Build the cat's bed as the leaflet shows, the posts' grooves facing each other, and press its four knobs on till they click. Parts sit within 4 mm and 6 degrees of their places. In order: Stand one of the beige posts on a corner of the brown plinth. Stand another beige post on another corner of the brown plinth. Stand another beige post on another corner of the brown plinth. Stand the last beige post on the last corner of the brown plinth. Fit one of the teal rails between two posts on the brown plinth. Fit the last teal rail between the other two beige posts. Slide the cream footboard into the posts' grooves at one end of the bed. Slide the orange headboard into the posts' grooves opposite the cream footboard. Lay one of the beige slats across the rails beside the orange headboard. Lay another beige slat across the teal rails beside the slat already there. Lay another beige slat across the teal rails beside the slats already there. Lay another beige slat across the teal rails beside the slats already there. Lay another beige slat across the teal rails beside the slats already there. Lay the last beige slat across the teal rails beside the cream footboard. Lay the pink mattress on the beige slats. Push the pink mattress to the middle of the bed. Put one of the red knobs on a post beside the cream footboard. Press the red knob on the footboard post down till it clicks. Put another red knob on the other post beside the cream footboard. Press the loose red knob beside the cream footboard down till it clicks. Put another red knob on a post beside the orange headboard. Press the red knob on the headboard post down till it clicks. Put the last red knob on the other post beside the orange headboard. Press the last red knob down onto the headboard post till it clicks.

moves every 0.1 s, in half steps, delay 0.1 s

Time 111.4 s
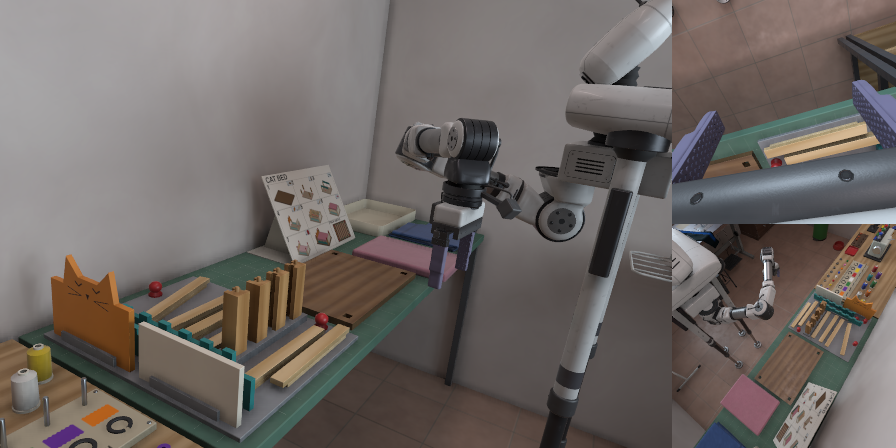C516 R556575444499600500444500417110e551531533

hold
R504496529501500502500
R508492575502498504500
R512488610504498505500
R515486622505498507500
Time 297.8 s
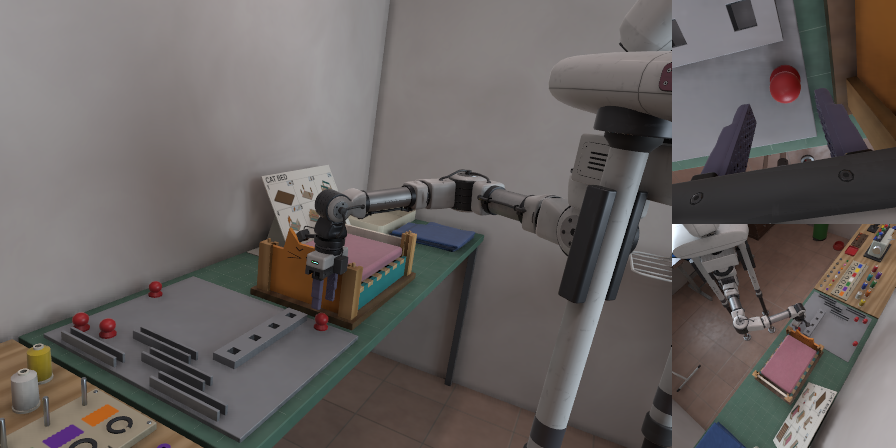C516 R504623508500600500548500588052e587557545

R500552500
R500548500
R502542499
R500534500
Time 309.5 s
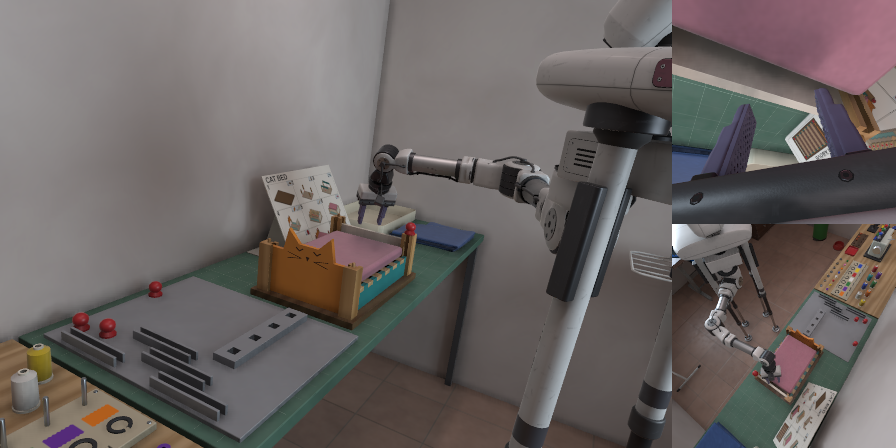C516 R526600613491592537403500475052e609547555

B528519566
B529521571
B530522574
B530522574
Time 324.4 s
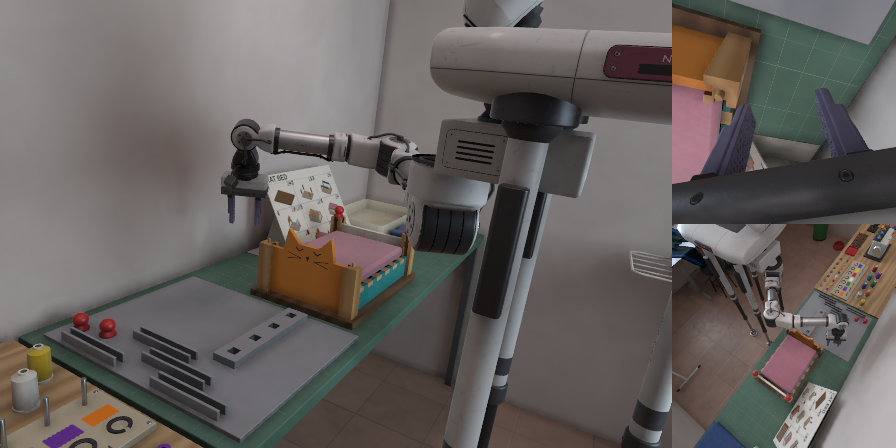C516 R445593547500599517400500498052e536540538

R422522398493500499500
R423524400493500499500
R425524399492500501500
R425522399492500501500
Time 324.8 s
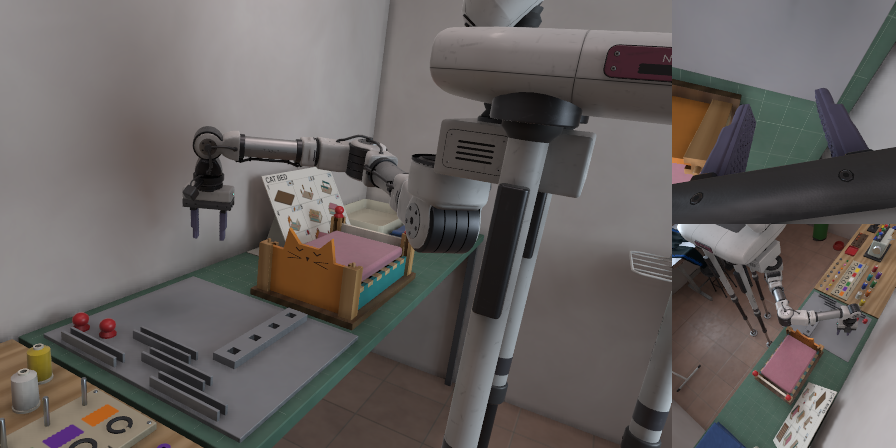C516 R428598524500599512400500498052e517542533

R423522400494500501500
R423524400494500501500
R425526399492500501500
R426530401492500501500
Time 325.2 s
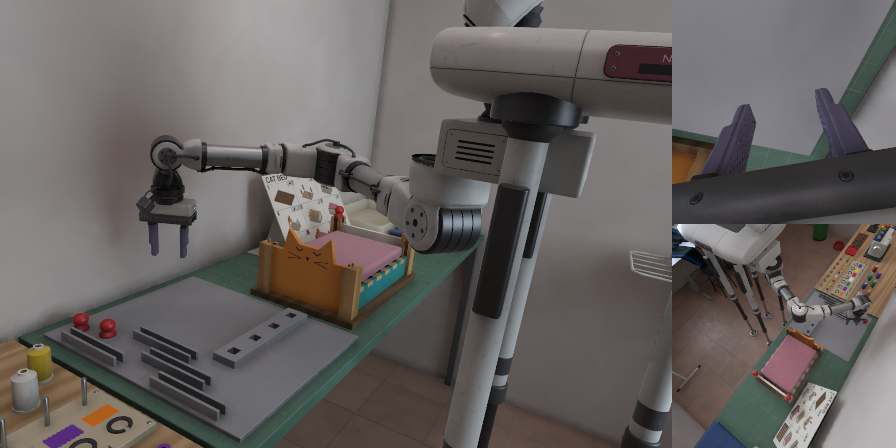C516 R411603502500600506400500498052e498546523

R426538403494498501500
R430552408494498501500
R438562420494500501500
R459566445
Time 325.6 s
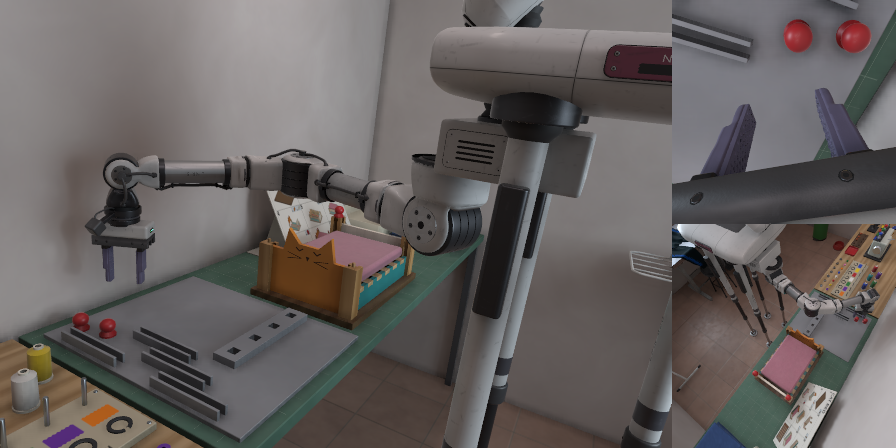C516 R396614482501600501400501498052e482553509

R479558472
R492534492
R497512499
hold
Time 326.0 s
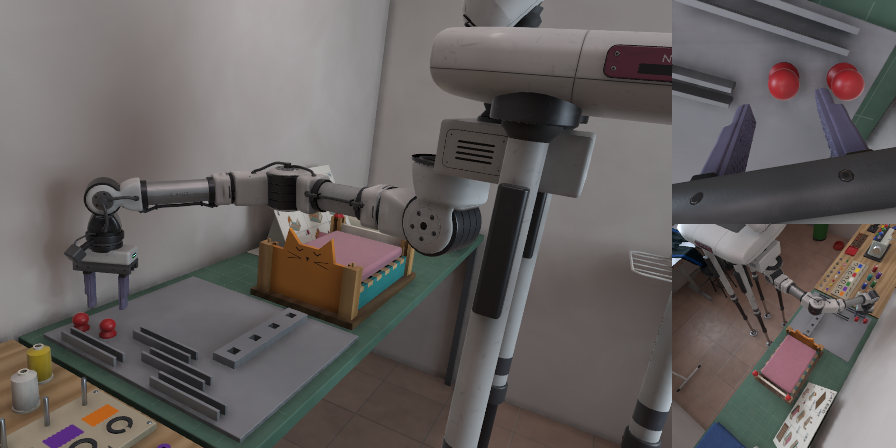C516 R393622479500600501400500498052e479557505

hold
R502522499e503518501
R501544497
R500554496
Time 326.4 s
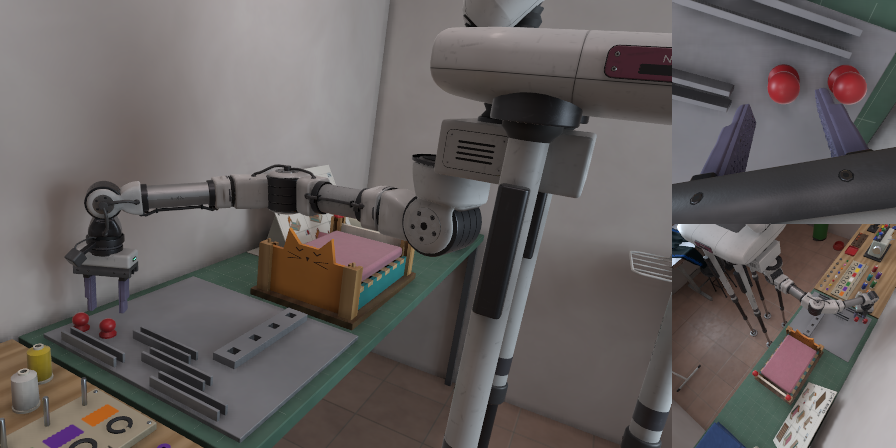C516 R393628478500600501400500498052e480560505

R499550498
R500542500
R500534500
R502520499
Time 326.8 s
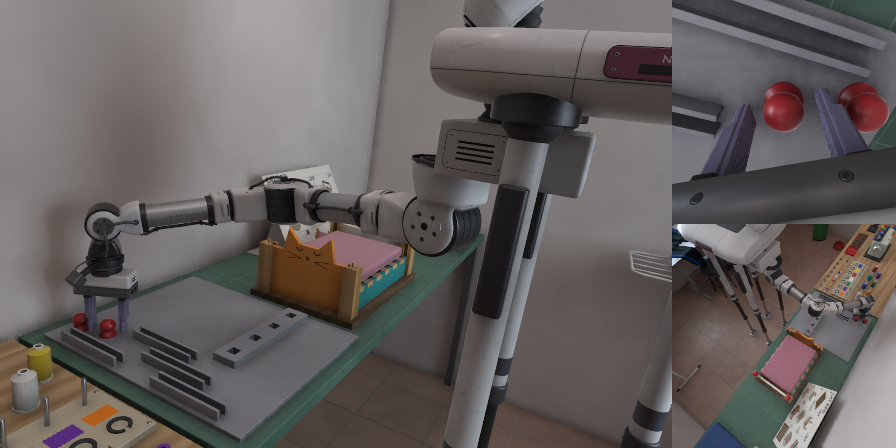C516 R393636478500600501400500498052e479565503

hold
hold
R499498503500500500460
R498500501500500500460
R500500500500500500460
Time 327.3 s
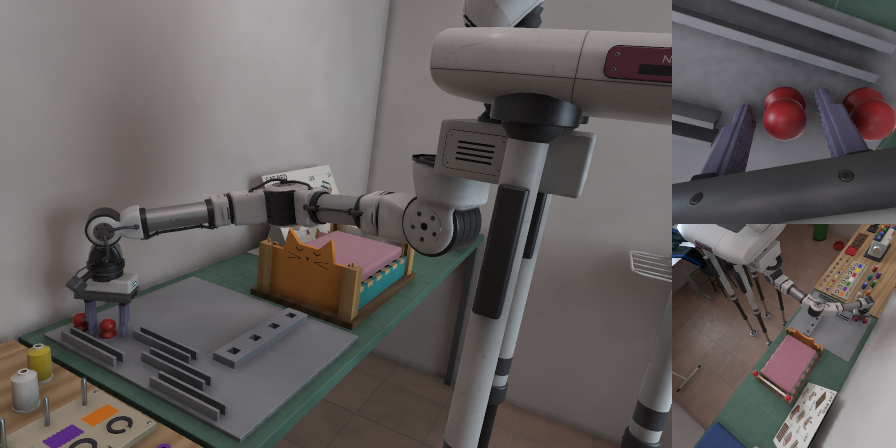C516 R393637478500600501400500498052e479565503

R502500499500500500460
R500500500500500500466
hold
hold
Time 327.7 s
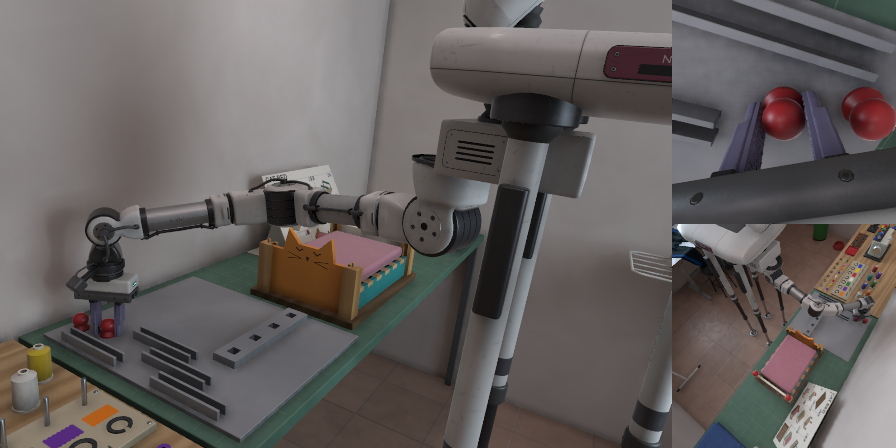C516 R393637478500600501400500498032e479565503

hold
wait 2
R500476500
R503448501
R516424506
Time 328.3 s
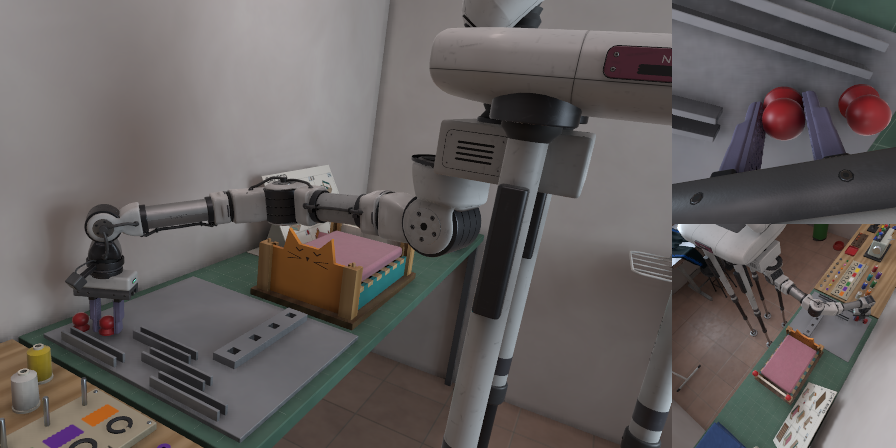C516 R393631478500600501400500498032e480562504

R533412512
R560414523
R584424529
R599436534
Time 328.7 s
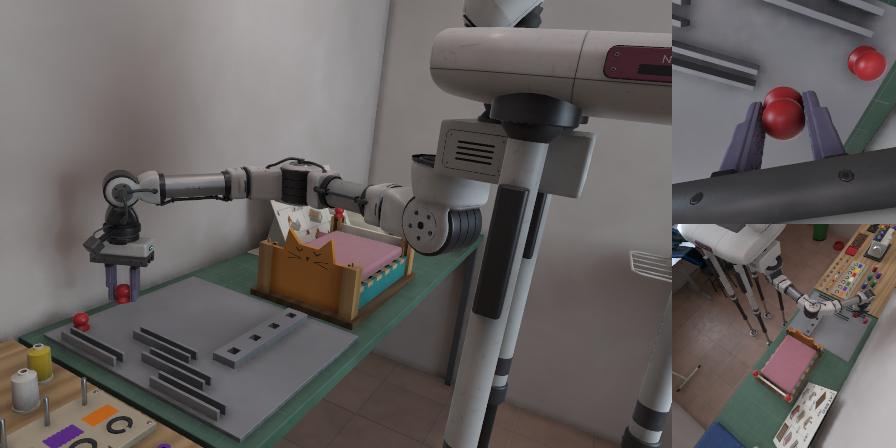C516 R406614483499600501400499498032e490553516

R607448537
R612458539e602486567
R615466540497500499500
R615470540
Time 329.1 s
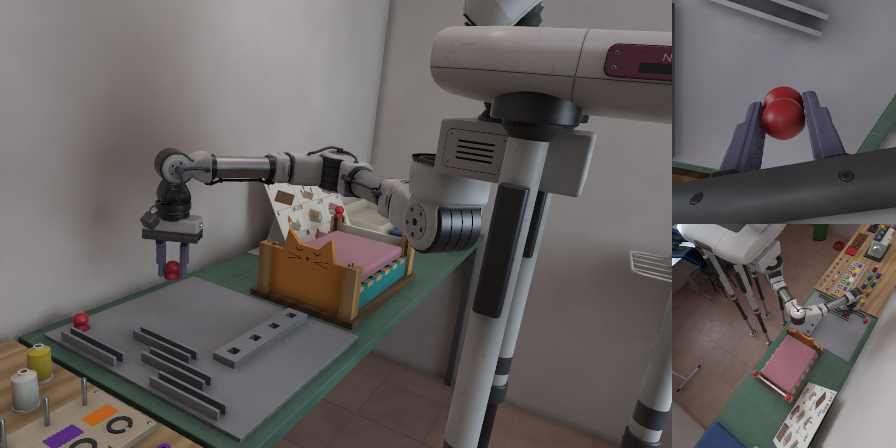C516 R430604491499600501400499498032e511548531

R616470538
R616468538
R615470540
R615470540
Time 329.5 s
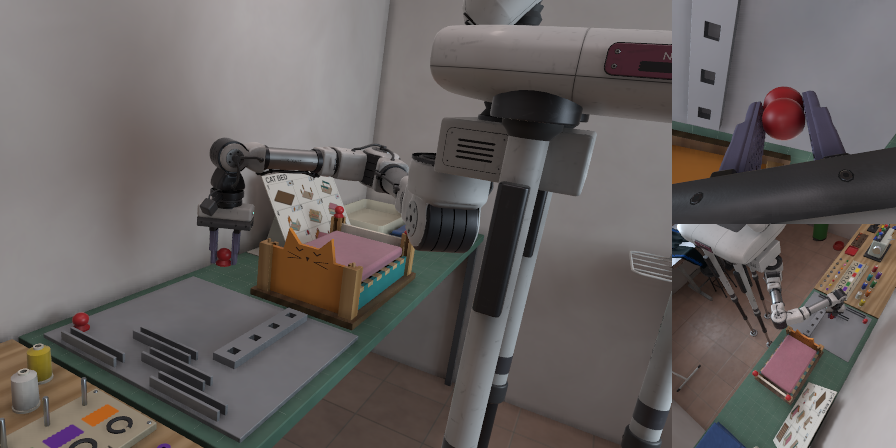C516 R455597500499600501400499498032e536545539

R615470540
R615470540
R615470540
R615470540e628504478
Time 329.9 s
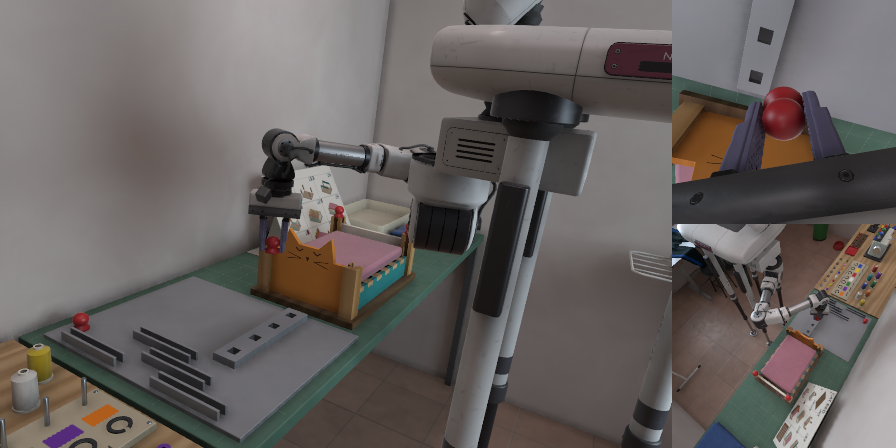C516 R480591508500600501400500498032e564543539

R616472542e637486464
R618478541e637474448
R617484540e631490440
R610500538
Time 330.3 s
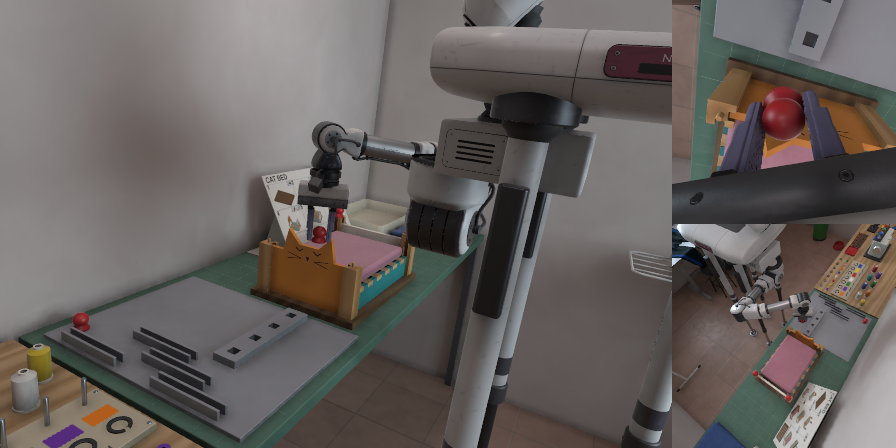C516 R505586517500600500400500498032e594541529

R600518536e606512431
R569536525e572492444
R538544512502500499500e538498467
R513530505
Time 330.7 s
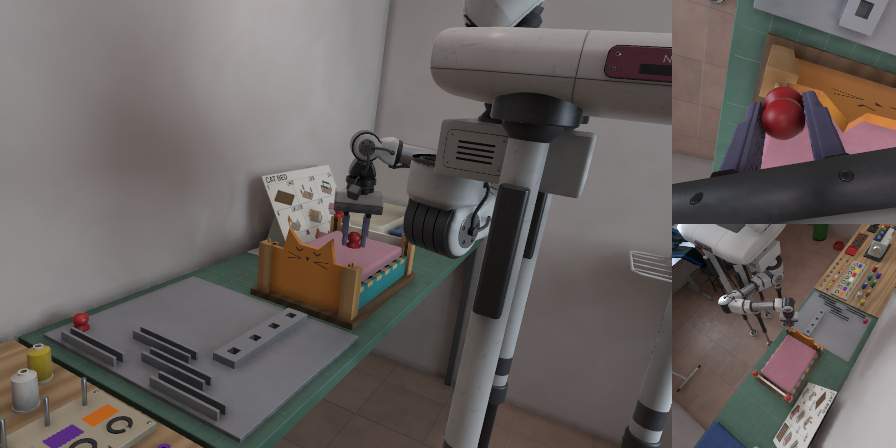C516 R521593522501600500400501498032e610543517

hold
hold
R500500500
R500504500
R500516500
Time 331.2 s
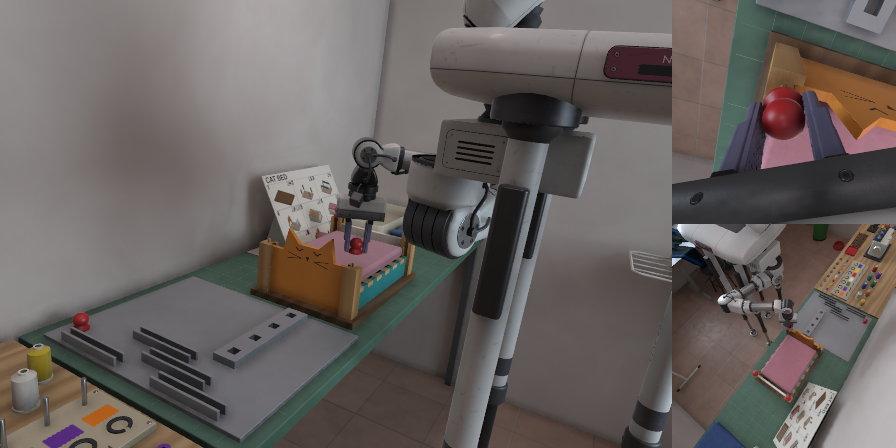C516 R521594523501600501400501498032e611544517

R500526500
R500530500
R500526500
R500522500
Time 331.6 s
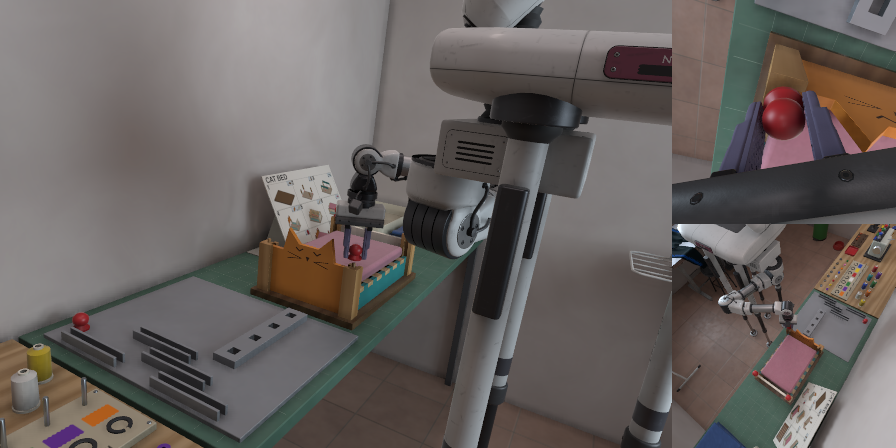C516 R521600523501600501400501498032e611546517

R500518500
R500512500
R500504500
hold
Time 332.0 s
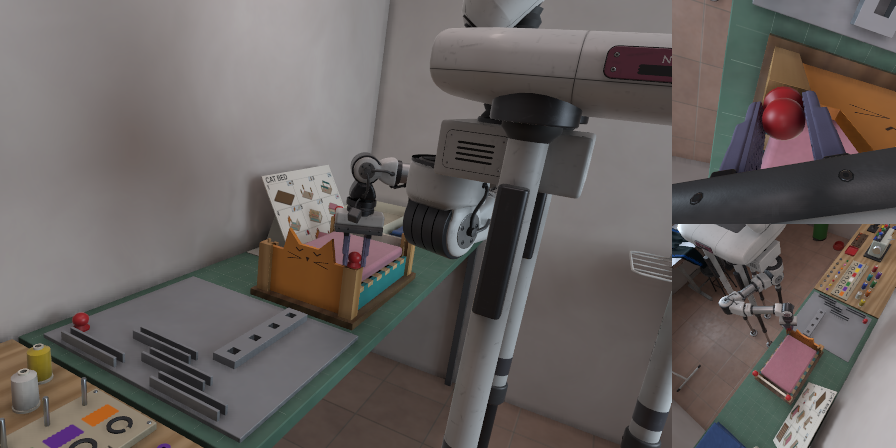C516 R521603523501600501400501498032e611548517

hold
R500500500500500500510
hold
hold
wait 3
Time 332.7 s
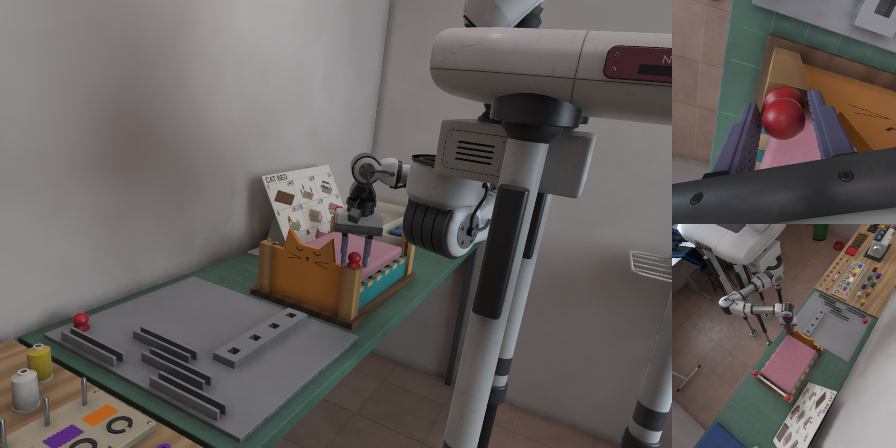C516 R521603523501600501400501498042e611548517

R500490500
R500470500
R500458500
R500458500
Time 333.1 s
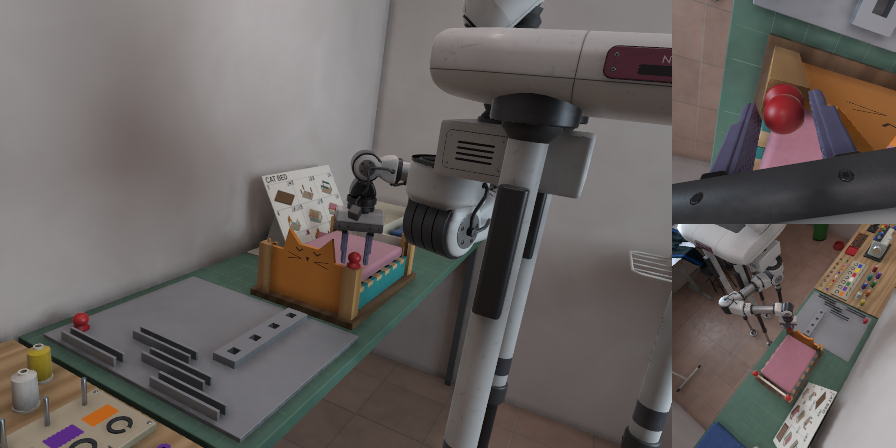C516 R521599523501600501400501498042e611545517

R500470500
R500486500
hold
hold
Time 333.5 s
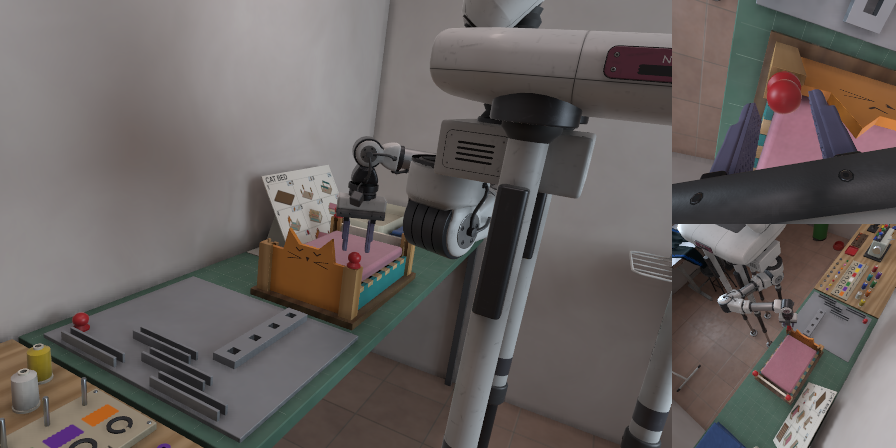C516 R521593523501600501400501498042e611543517

R500500500500500500460
R500500500500500500460
R500500500500500500460
R500500500500500500462
hold
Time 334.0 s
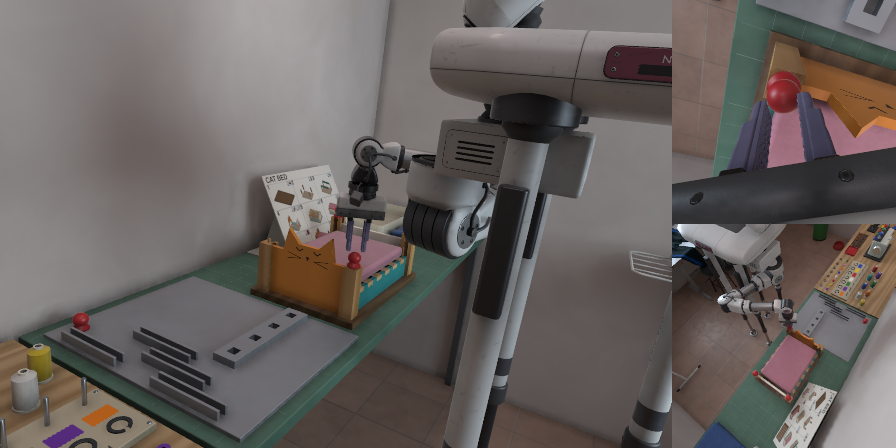C516 R521593523501600501400501498009e611543517

hold
hold
hold
R500504500
R500510500
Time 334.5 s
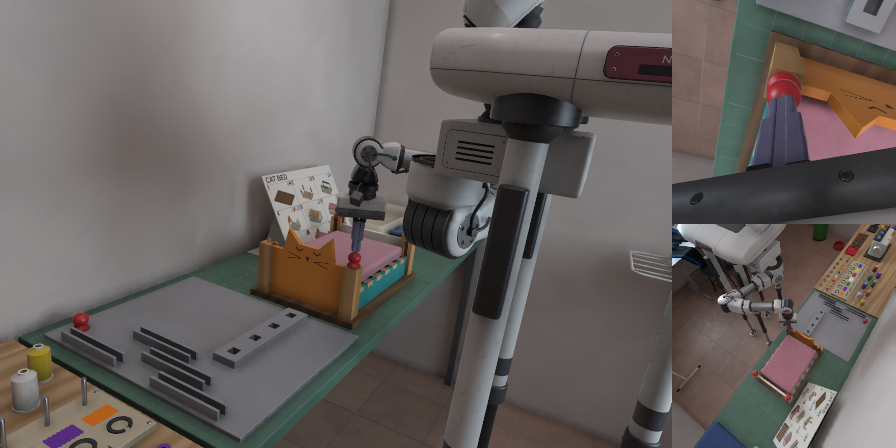C516 R521594523501600501400501498000e611543517

R500514500
R500512500
R500516500
R500520500
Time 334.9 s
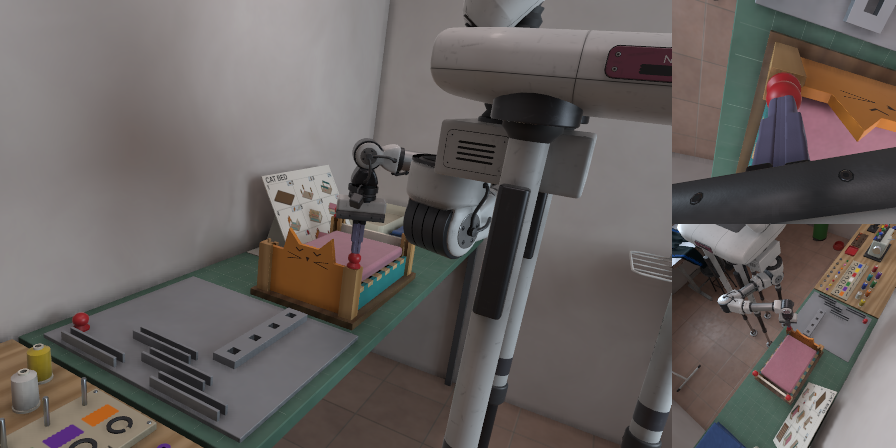C516 R521595523500600501400500498000e611544517

R502520499
hold
hold
R500496500
R497470499
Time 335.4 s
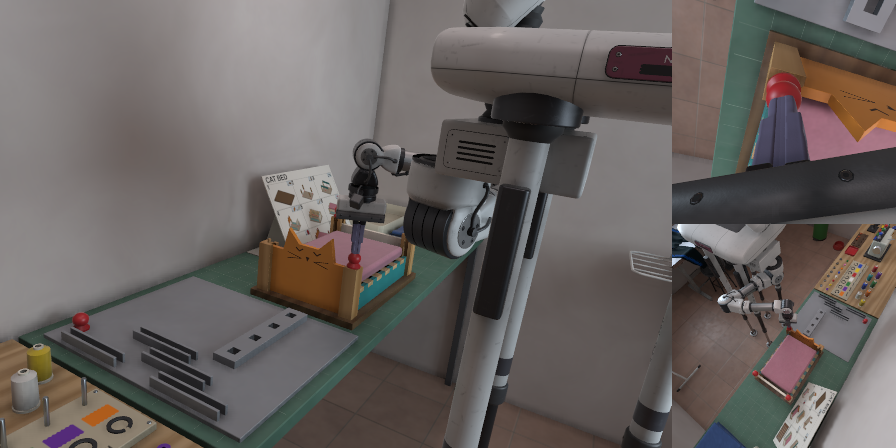C516 R521595523500600501400500498000e611543517

R485440495
R467426490502496499540
R434442482502492499540
R402466474503490501540
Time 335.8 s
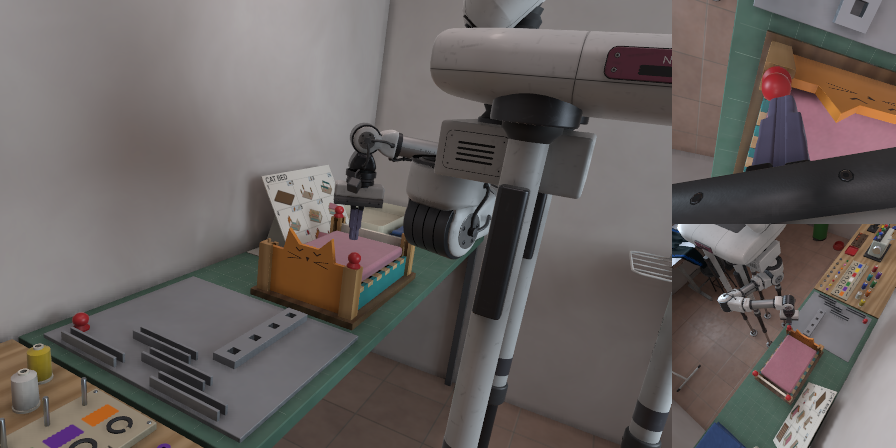C516 R516582521501600502400501496000e603535522

R386490468504488500540
R381508466504488500540
R381520466504488500532
R382524468505488502500
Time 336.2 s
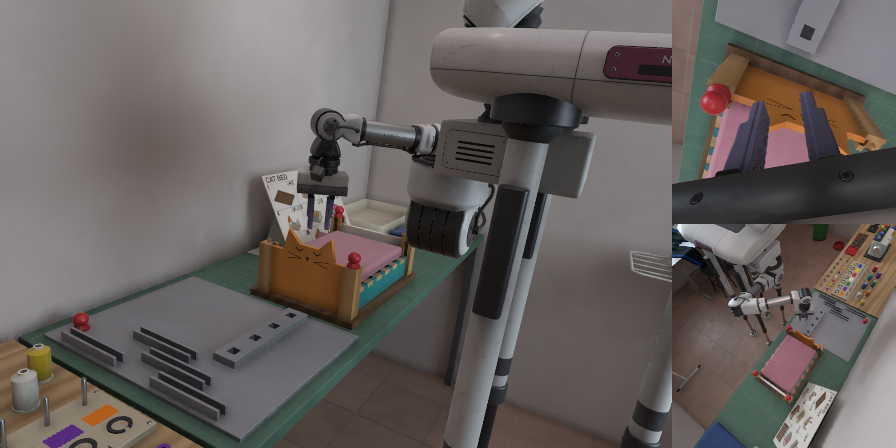C516 R491581514501600505401501487042e575529534

R382528468505488502500
R382530468505486502500
R382530468505486502500
R382528468505488502500
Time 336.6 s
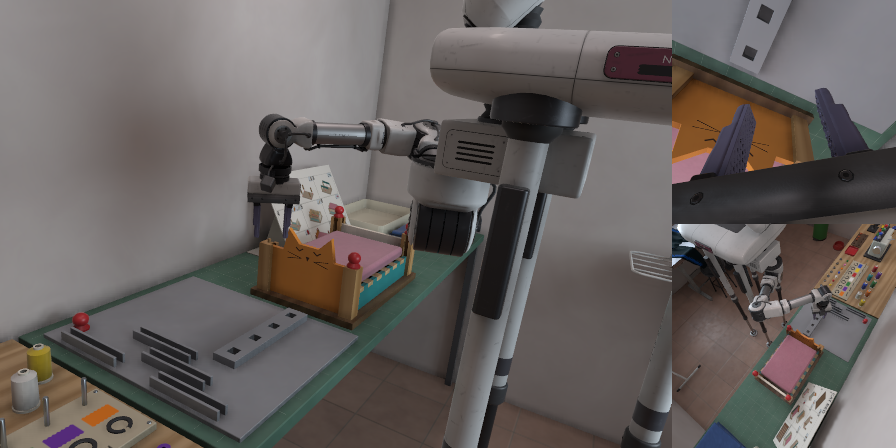C516 R465587507499600508403501478052e546528537

R383530469506488504500
R383530469504488505500
R382530468503488503500
R382530468505486502500
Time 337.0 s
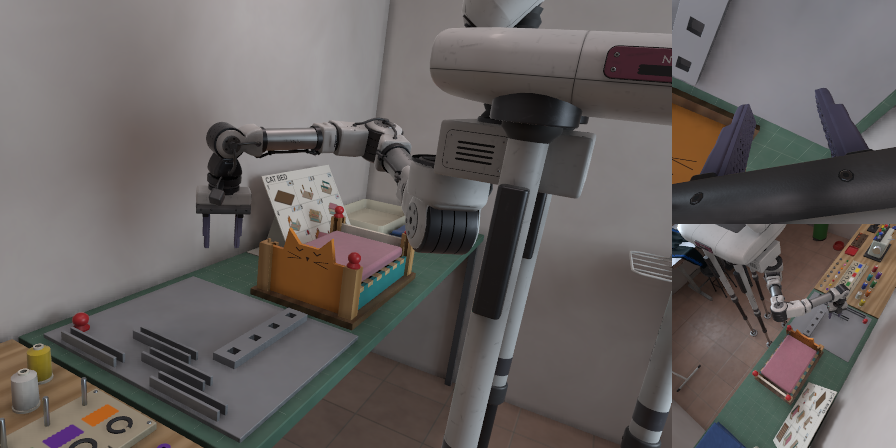C516 R440592499497599512405501469052e519531532

R383530469506486504500
R381530470506488504500
R381532470505488502500
R383534469503488503500
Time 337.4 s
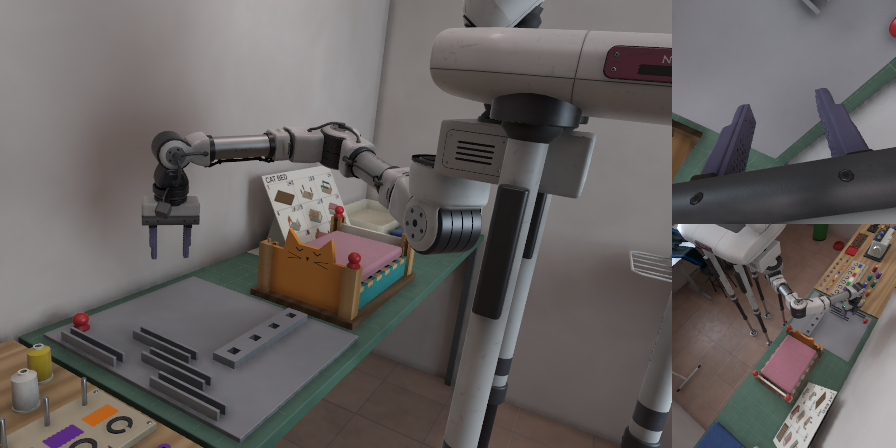C516 R414598492494599515408501460052e496536520

R384540471504488505500
R388548472506488504500
R396560475506488504500
R408570478504490505500
